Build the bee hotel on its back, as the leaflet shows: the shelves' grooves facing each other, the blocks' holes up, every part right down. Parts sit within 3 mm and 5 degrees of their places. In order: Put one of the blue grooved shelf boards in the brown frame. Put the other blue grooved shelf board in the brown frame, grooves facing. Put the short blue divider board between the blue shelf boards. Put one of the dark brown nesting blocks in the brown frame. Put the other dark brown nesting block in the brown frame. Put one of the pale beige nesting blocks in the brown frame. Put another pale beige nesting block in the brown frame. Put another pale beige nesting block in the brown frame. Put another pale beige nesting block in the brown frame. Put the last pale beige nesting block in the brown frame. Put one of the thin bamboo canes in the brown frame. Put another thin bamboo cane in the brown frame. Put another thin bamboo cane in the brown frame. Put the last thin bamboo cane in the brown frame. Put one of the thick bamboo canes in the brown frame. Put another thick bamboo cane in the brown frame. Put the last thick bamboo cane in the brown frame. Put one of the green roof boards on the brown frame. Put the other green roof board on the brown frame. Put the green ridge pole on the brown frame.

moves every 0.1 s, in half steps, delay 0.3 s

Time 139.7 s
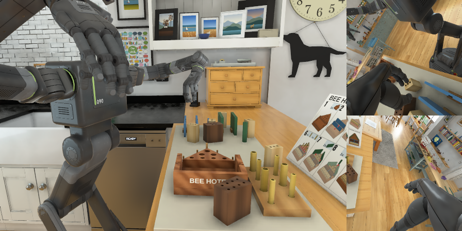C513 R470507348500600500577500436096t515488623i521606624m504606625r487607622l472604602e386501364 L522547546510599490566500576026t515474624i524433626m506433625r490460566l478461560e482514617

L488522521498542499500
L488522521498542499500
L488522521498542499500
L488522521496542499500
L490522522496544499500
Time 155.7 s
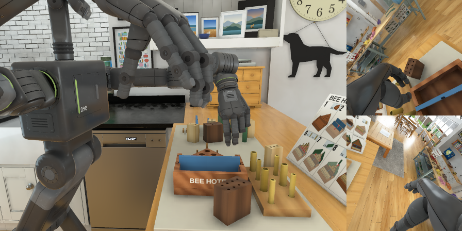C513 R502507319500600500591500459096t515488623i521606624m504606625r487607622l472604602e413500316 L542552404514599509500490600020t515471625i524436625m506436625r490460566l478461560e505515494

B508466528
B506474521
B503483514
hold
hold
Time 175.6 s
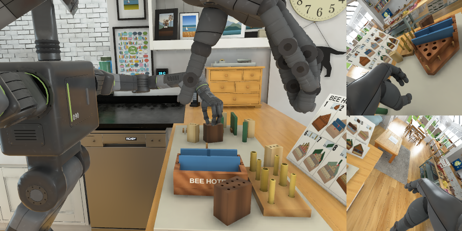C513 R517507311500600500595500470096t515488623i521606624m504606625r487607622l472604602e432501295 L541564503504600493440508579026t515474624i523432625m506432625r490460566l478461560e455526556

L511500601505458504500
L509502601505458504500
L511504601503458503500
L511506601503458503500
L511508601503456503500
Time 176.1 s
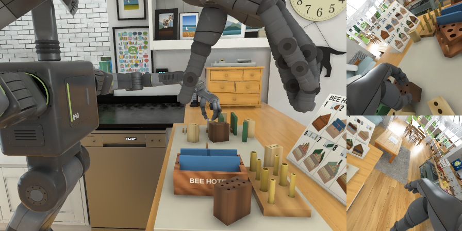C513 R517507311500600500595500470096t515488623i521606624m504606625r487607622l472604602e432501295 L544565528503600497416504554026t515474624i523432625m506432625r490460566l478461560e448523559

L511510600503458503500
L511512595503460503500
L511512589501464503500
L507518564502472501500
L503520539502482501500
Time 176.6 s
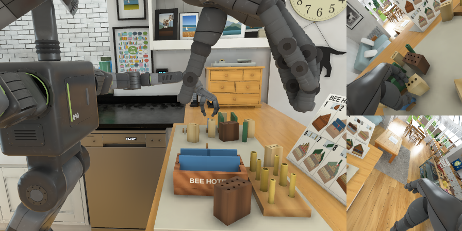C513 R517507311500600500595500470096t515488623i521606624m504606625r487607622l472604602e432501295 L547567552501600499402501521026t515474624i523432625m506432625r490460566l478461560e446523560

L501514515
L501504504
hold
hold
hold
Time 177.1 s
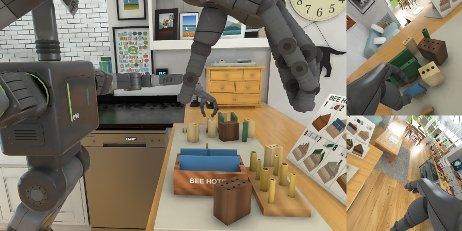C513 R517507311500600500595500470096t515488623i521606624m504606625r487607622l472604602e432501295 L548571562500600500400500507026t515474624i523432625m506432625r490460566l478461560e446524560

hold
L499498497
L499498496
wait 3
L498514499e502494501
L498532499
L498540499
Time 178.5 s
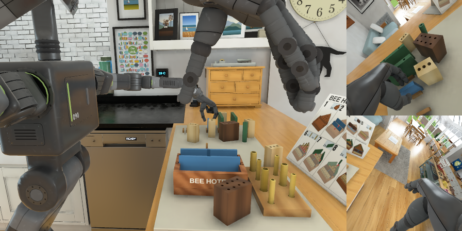C513 R517507311500600500595500470096t515488623i521606624m504606625r487607622l472604602e432500295 L548579561500600500400500507026t515474624i523432625m506432625r490460566l478461560e447524560

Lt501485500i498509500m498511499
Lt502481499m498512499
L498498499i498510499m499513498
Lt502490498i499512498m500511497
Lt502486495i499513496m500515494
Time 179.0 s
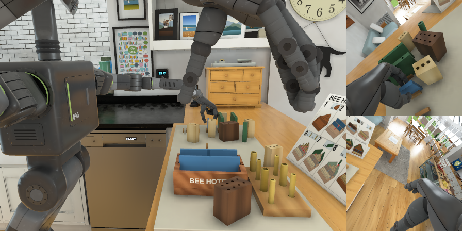C513 R517507311500600500595500470096t515488623i521606624m504606625r487607622l472604602e432500295 L548580561500600500400500507009t516463624i522439626m504440625r490460566l478461560e447524560

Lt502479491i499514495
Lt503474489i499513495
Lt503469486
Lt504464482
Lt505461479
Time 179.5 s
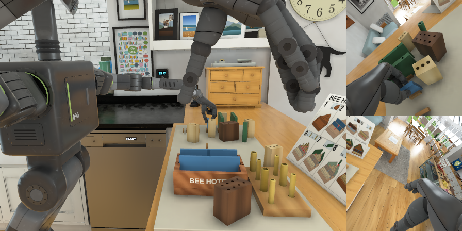C513 R517507311500600500595500470096t515488623i521606624m504606625r487607622l472604602e432500295 L548579561500600500400500508004t516464625i521444625m502445625r490460566l478461560e447524560

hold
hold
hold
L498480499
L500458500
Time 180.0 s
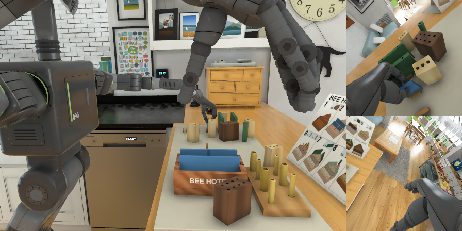C513 R517507311500600500595500470096t515488623i521606624m504606625r487607622l472604602e432500295 L548579561500600500400500508004t516461624i522442626m502443625r490460566l478461560e447524560

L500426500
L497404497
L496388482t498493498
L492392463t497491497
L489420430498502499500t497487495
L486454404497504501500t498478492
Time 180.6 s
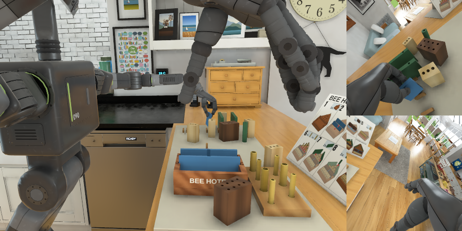C513 R517507312500600500595500470096t515488623i521606624m504606625r487607622l472604602e432500295 L548565561500600500400500507003t517459624i522439627m502443626r490460566l478461560e446521560

L482480385497506501500t499470487
L481492381t501464483
L481498381500504500500
L482498379497504501500e517500493
L482498379497506501500e525500490
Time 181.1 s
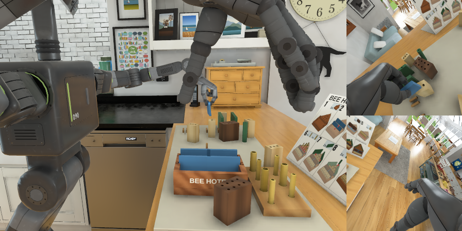C513 R517507311500600500595500470096t515488623i521606624m504606625r487607622l472604602e432500295 L545552541500600499400500510004t516464625i522444625m503446624r490460566l478461560e446519560

L479498380497506501500e530500487
L480500383
L480498383498504499500
L481498381498506499500
L481498381497506501500
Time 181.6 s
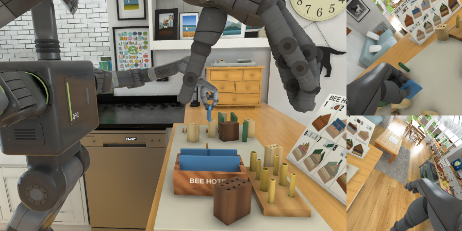C513 R517507311500600500595500470096t515488623i521606624m504606625r487607622l472604602e432500295 L540552512500600498401500514004t516461625i522442626m502444625r490460566l478461560e452520558

L481498381497504501500
L481498381497504501500e565502455
L481498381498504499500
L480498383498506499500
L480498383
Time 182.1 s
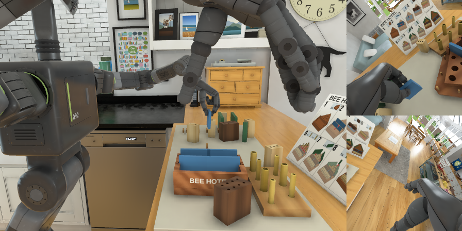C513 R517507311500600500595500470096t515488623i521606624m504606625r487607622l472604602e432500295 L536552480499600497401500517004t516461625i522442626m502444625r490460566l478461560e467522549

L478500382498506499500
L478500382
L480500383498504499500e563498414
L480500389497504501500e555494411
L481500398e546496419
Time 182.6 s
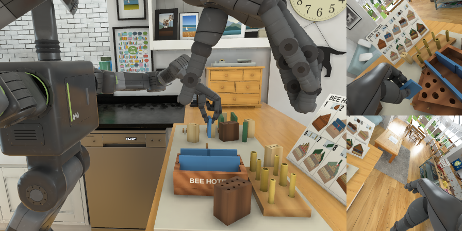C513 R517507311500600500595500470096t515488623i521606624m504606625r487607622l472604602e432500295 L532552454500600496402501521004t516461625i522442626m502444625r490460566l478461560e483523532

L485500423498504499500
L488502449
L494500476
hold
hold
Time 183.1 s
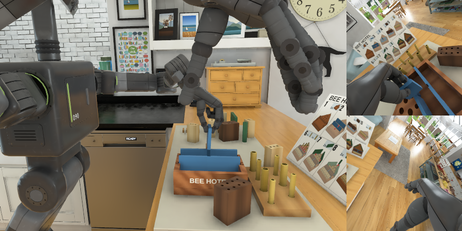C513 R517507311500600500595500470096t515488623i521606624m504606625r487607622l472604602e432501295 L528553430499600495403500524004t516461625i522442626m502444625r490460566l478461560e493523515

hold
hold
hold
hold
L498498506
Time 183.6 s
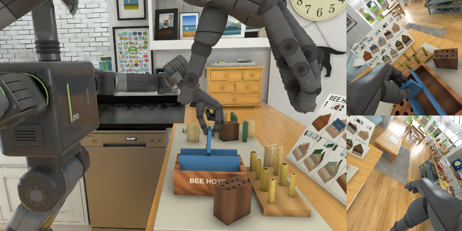C513 R517507311500600500595500470096t515488623i521606624m504606625r487607622l472604602e432501295 L528553428499600494403501524004t516461625i522442626m502444625r490460566l478461560e494523514

hold
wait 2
L497498503
L497500503498502495500
L494502504496504492500
L494504504
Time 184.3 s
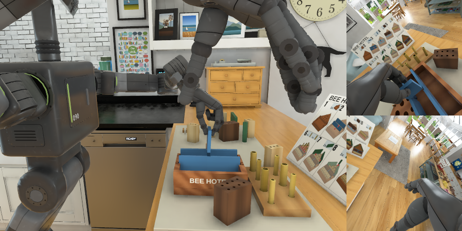C513 R517507311500600500595500470096t515488623i521606624m504606625r487607622l472604602e432501295 L528553428499600494403501524004t516461625i522442626m502444625r490460566l478461560e493523514

L497506503
L497508501498500499500
L497510501
L499508504
L500506506
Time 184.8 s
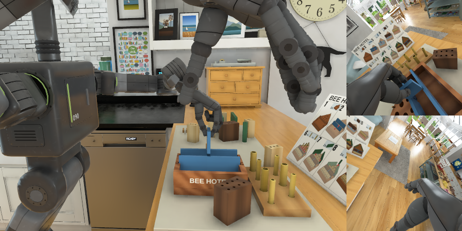C513 R517507311500600500595500470096t515488623i521606624m504606625r487607622l472604602e432501295 L527554428503600493403504526004t516461625i522442626m502444625r490460566l478461560e492525516

L498504506503500499500
L497506501504500499500
L496508499505500498500
L497510497504500499500
L497510497504500499500
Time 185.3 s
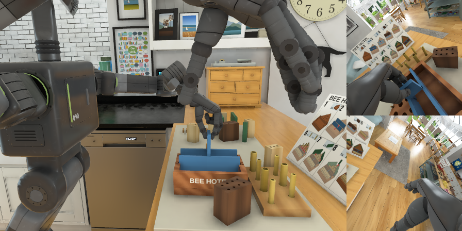C513 R517507311500600500595500470096t515488623i521606624m504606625r487607622l472604602e432501295 L527556429503600494404505526004t516461625i522442626m502444625r490460566l478461560e492526516

L499510497504500499500
L498510499504500499500
L497510501
L497512503
L497512503
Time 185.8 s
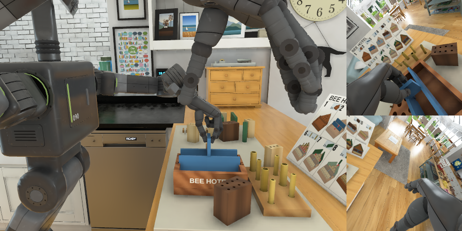C513 R517507311500600500595500470096t515488623i521606624m504606625r487607622l472604602e432501295 L527559427504600498404504526004t516461625i522442626m502444625r490460566l478461560e493526514

L497510503
L497510501
L497510501
L497512501
L499512504
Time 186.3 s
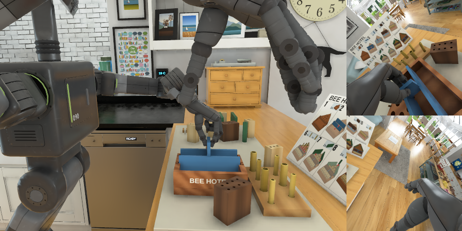C513 R517507311500600500595500470096t515488623i521606624m504606625r487607622l472604602e432501295 L527562428503600498404504526004t516461624i522441626m502444625r490460566l478461560e493528514

L499512504
L499510504
L497510501
L497510501
L497510501
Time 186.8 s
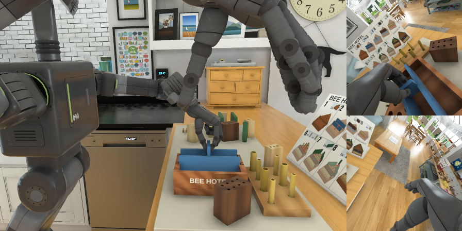C513 R517507311500600500595500470096t515488623i521606624m504606625r487607622l472604602e432501295 L527566428503600498404504526004t516461624i522441626m502444625r490460566l478461560e492530514

L497510501
L499510504
L499512504e499498504
L499512504e499498504
L497510501e499504497
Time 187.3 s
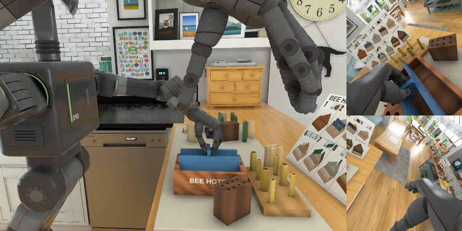C513 R517507311500600500595500470096t515488623i521606624m504606625r487607622l472604602e432501295 L527569427503600498404504526004t516461624i522441626m502444625r490460566l478461560e492532514

L497510501e499508497
L497510501
L499512504
L499510504
hold
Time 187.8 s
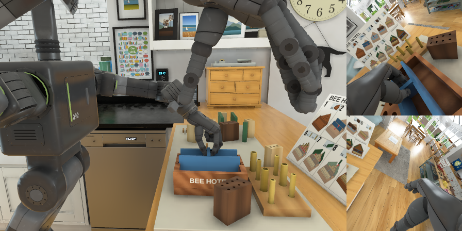C513 R517507311500600500595500470096t515488623i521606624m504606625r487607622l472604602e432500295 L527572427503600498404504526004t516461624i522441626m502444625r490460566l478461560e492532514

hold
L497498501t497491497i499513496m502510495
Lt499496499i500505498m501504498
Lt500499500i500499500m500499500
Lt500499499i500498500
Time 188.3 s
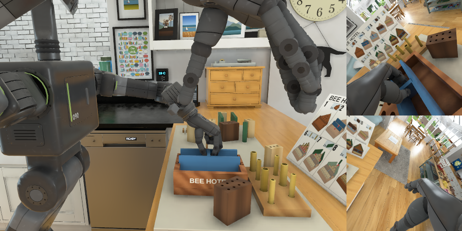C513 R517507311500600500595500470096t515488623i521606624m504606625r487607622l472604602e432500295 L527573428504600498404504526004t516463625i522442626m502444625r490460566l478461560e491533514

Lt500500499i500498500m499498500
Lt500501499i499498500m499498500
Lt500504500i499496500m499495500
L499494502t499507500i501495500m502493500
L499482502t499506500i502497499m503495500
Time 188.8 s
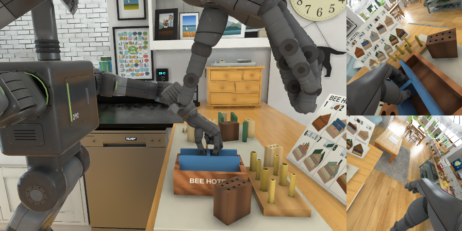C513 R517507311500600500595500470096t515488623i521606624m504606625r487607622l472604602e432500295 L527573428503600498404504526009t516464624i522439626m502442625r490460566l478461560e492533514

L499468504t499503500i502500499m503498500
L497448503m503500500
L497434503
L497424501
L499426502
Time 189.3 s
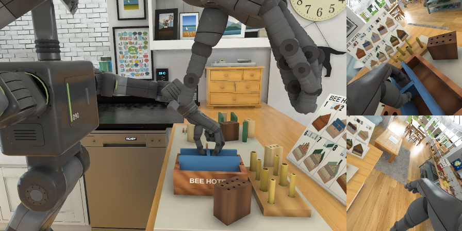C513 R517507311500600500595500470096t515488623i521606624m504606625r487607622l472604602e432500295 L527568428503600498404504526020t515470625i523436625m505436625r490460566l478461560e492531514

L499440502e507466492
L499458502e505472493
L497476503
hold
hold
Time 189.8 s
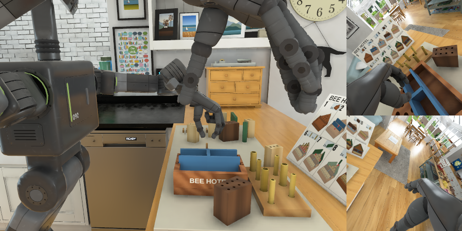C513 R517507311500600500595500470096t515488623i521606624m504606625r487607622l472604602e432500295 L527553427504600498404504526020t515470625i523436625m506436625r490460566l478461560e494523513

hold
L499498502 B500501499
B499507490
B499520473
B499533455
B498542443
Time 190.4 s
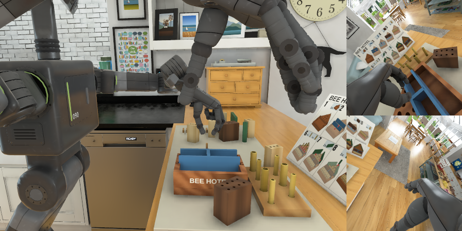C513 R517507311500600500595500469096t515488623i521606624m504606625r487607622l472604602e430500295 L527552427503600498404504526020t515470625i523436625m506436625r490460566l478461560e494522513

B498546439
B498544441
B499536451
B499524467
B500511485
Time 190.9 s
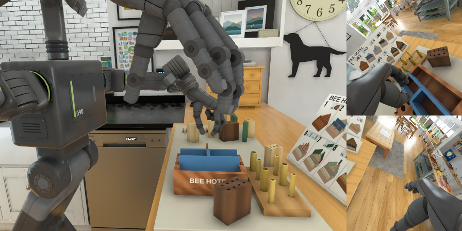C513 R495506315500600499588500453096t515488623i521606624m504606625r487607622l472604602e406500315 L526552427503600497410504543020t515470625i523436625m506436625r490460566l478461560e511522516

hold
hold
hold
hold
hold
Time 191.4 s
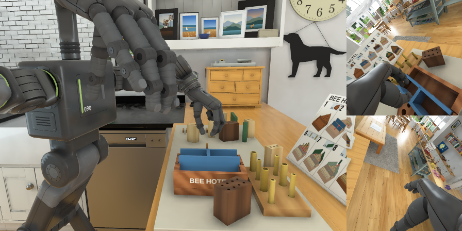C513 R486507314500600500584500446096t515488623i521606624m504606625r487607622l472604602e399500322 L526552424503600497414504551020t515470625i523436625m506436625r490460566l478461560e517522515

hold
hold
hold
hold
hold
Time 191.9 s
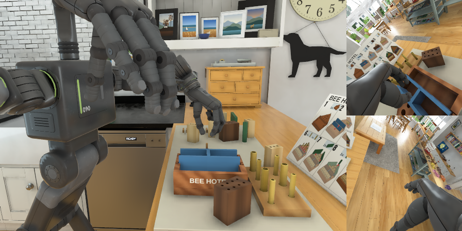C513 R486507316500600500584500446096t515488623i521606624m504606625r487607622l472604602e399500322 L526552425503600497414504550020t515470625i523436625m506436625r490460566l478461560e516522516

L502498488500506500500t500503500i500498500m500498500
L508498467500512500500t500508500i500492500m500492500
L515498435502520501500t500513500i500487500m500487500
L517498411502528501500t500517500i500483500m500483500
L521498393501532503500t500516500i500485500m500485500
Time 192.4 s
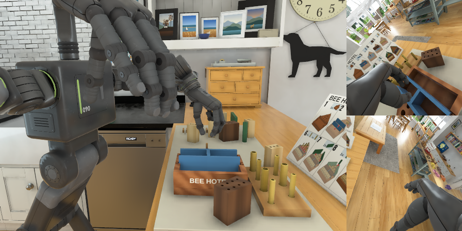C513 R486507315500600500584500446096t515488623i521606624m504606625r487607622l472604602e399500322 L527552423503600497415504552022t515472625i523435625m506435625r490460566l478461560e517522514

L523500389501536503500
L524508390500536500500
L522524395500534500500
L520546409500528500500e479512416
L515562429500522500500
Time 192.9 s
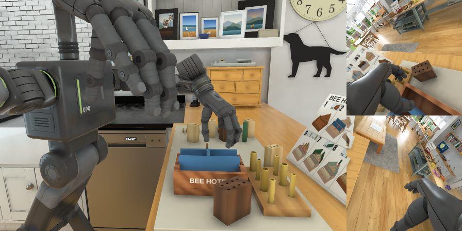C513 R486507315500600500584500446096t515488623i521606624m504606625r487607622l472604602e399500322 L532553400500600500430500572063t515492625i523414625m506414625r490460566l478461560e516522494

L509560457499514497500
L502548482
L501526498498502499500
L499510504
hold
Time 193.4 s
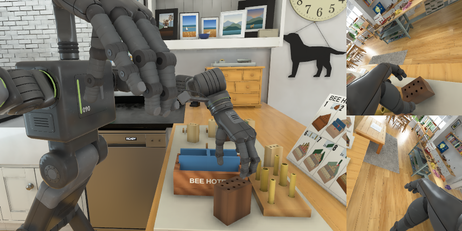C513 R486507315500600500584500446096t515488623i521606624m504606625r487607622l472604602e399500322 L536565382500600501445499584065t515493625i523414625m506414625r490460566l478461560e512526480

hold
hold
L499512502
L499524502
L499532504
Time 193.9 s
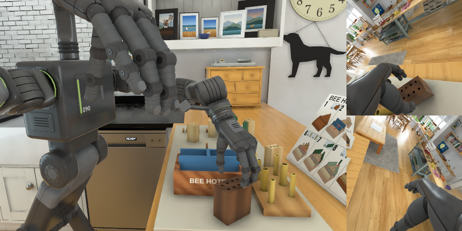C513 R486507315500600500584500446096t515488623i521606624m504606625r487607622l472604602e399500322 L536567381500600500446500584065t515493625i523414625m506414625r490460566l478461560e511527480

L499528504499500497500
L499518504
hold
L499498502500500500500
hold
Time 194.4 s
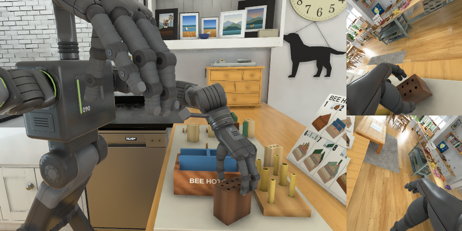C513 R486507315500600500584500446096t515488623i521606624m504606625r487607622l472604602e399500322 L536573381500600500446500584065t515493625i523414625m506414625r490460566l478461560e511531481

hold
Lt502486500i498515500m498514500
L499498504t502482500
Lt502484500i498513500m498513500
Lt502489499i499509499m499510499
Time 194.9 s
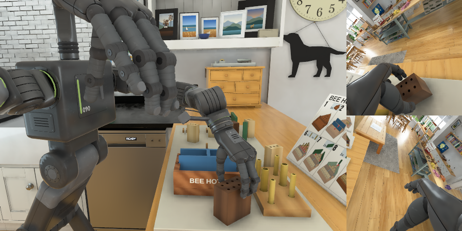C513 R486507315500600500584500446096t515488623i521606624m504606625r487607622l472604602e399500322 L536574381500600500446500584064t515493625i523414625m506414625r490460566l478461560e511531480

Lt502482497i499513498m500514498
Lt503475495m500514498
Lt503469494
Lt503465492
Lt503462491
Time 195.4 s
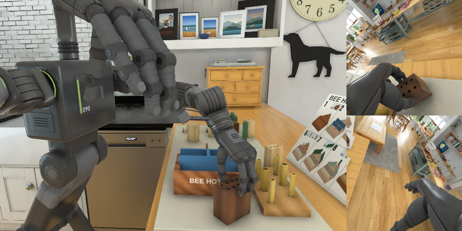C513 R486507315500600500584500446096t515488623i521606624m504606625r487607622l472604602e399500322 L536574381501600500446500584043t517484625i521426626m504426627r490460566l478461560e511531480

Lt503460490
hold
hold
hold
L499482502
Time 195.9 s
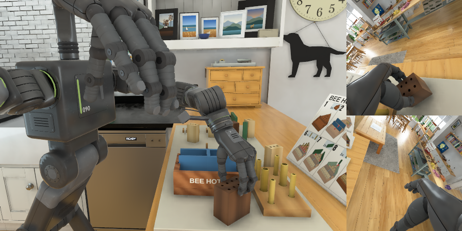C513 R486507315500600500584500446096t515488623i521606624m504606625r487607622l472604602e399500322 L536573382501600500446500584042t518481626i521423626m503424628r490460566l478461560e511531480

L499462504
L500426511498504499500
L500404523500510500500e512450519
L502390543500520500500e517444536
L502394560500528500500
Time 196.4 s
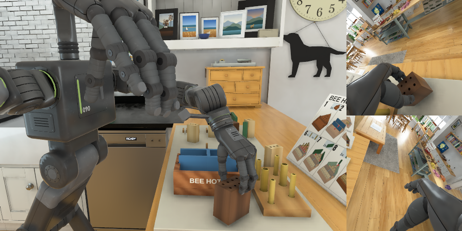C513 R486507315499600500584500446096t515488623i521606624m504606625r487607622l472604602e399500322 L536570382500600500446500584042t520479626i521421626m503423628r490460566l478461560e512528481

L505416576500534500500
L506444585500538500500
L506472589499542502500
L508488590499542502500
L506498589499542502500
